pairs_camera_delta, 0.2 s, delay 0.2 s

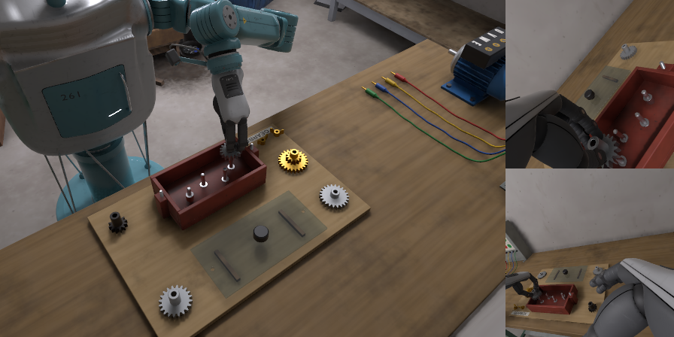R -426 -127 588, 60 -3 80, 54 75 -38, 96, tips 15 -12 123, 21 106 124, 4 106 125. L -42 -52 793, -1 69 72, -40 -67 63, 9, tips 15 -33 124, 24 -58 126, 6 -56 125. Camera 655, 3 -67 -74

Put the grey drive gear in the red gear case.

L: position x=+0 y=+3 z=+5 rotation rx=-1.0 ry=-0.4 rz=+0.3 grip=-9 thumb thumb_x=+2 thumb_y=-14 thumb_z=-5 index index_x=-2 index_y=+11 index_z=-4 middle middle_x=+0 middle_y=+4 middle_z=-1
